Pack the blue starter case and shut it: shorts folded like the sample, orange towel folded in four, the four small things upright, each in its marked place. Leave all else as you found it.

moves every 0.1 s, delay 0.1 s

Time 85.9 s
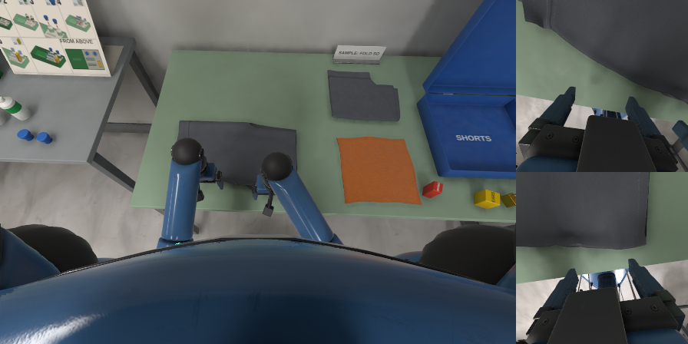C566 R514684313499600501600501499094e557648250 L459684322500600500600500500094e449648246 E500566

B519502554
B522502562
B523502563
B521502558
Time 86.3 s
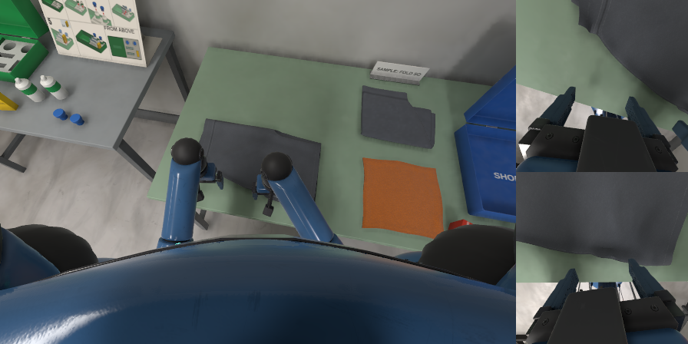C566 R514684312500600501600500499094e558648248 L459684321500600500600500500094e450648245 E500566

B517502549
B512501535
B506500518
hold
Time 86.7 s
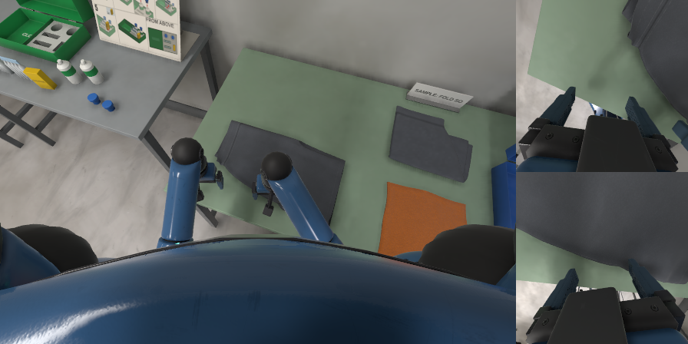C566 R514684312500600500600500499094e558648248 L459685321500600500600500500094e450648245 E500566

R501499498500500500500
hold
hold
hold
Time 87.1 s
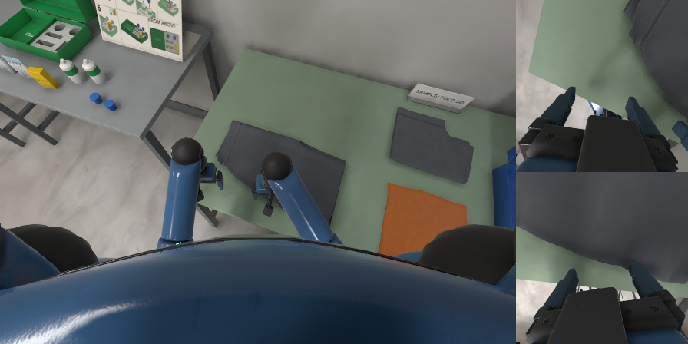C566 R514684313500600501600500499094e557648249 L459684322500600500600500500094e449648246 E500566

hold
hold
R500500500
hold
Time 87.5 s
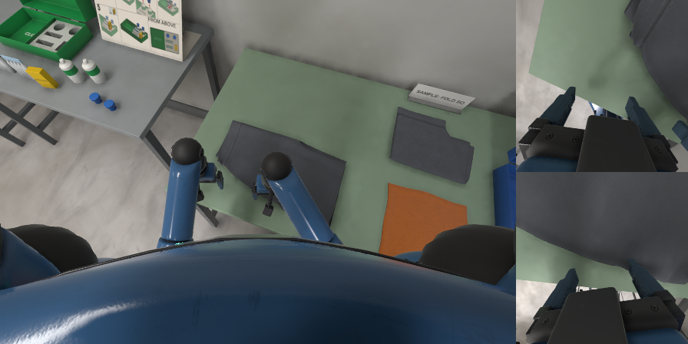C566 R514684312500600500600500499094e558648249 L459684322500600500600500500094e450648245 E500566

R500500500500500500497 L500500500500500500497
R502500506500497500500 L503500500500497500500
R506500514500493500493 L508500499500492500493
R508500520500491499500 L511500498501489500500
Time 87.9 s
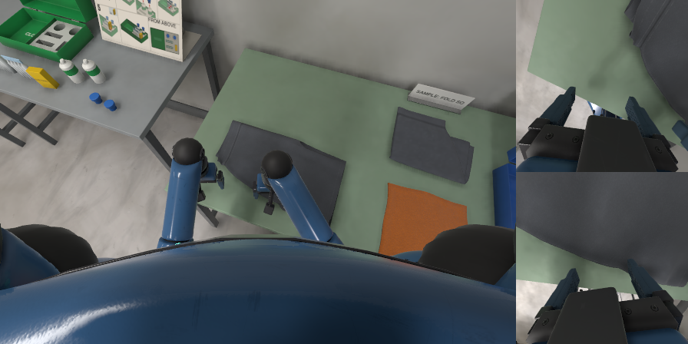C566 R515684316500600500600500504087e557648251 L461684322500600500600500505094e450648246 E500566

R508501521501490499497 L512500498501488499490
R508501521501490500500 L512499498500488499500
R508500521501490500496 L512499498500489499496
R508500521501490499500 L512500498501489500500
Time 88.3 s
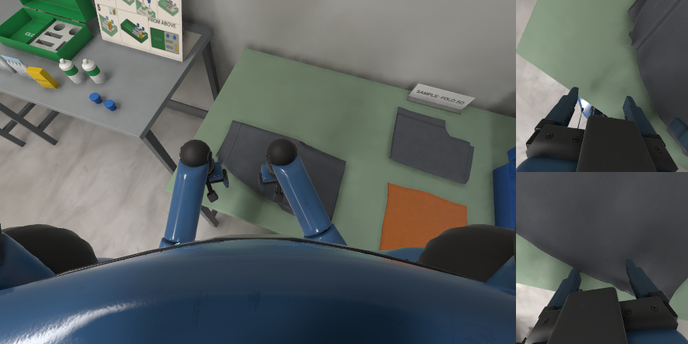C566 R519685325500600501598500520080e554648256 L466684321501600501597499523080e449648245 E500566

R508500521501490499497 L512500498501489500497
R508500521500490499500 L511500498500488499500
R508500521500490500496 L511500498500488499496
R508501521501490500500 L512500498501489499500
